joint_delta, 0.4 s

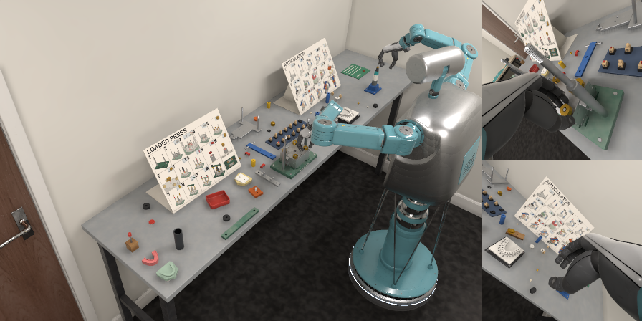R joints 133 81 -95 124 86 -85 43, 431 -350 297, 0 0 -100, 100 0 0, 29, tips 15 25 124, 23 69 125, 7 69 125. L joints 102 39 -106 113 61 -102 134, 491 242 88, 0 0 -100, -50 -86 0, 27, tips 15 -26 125, 24 -68 125, 7 -68 125. Torso joints 291. Base. Camera -367 1674 1388, 51 -57 -64, -75 -66 0

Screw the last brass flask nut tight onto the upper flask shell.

R500500500500500500500499t500501500i500500500m500500500 L502511494517482518471489t500494500i500505500m500505500
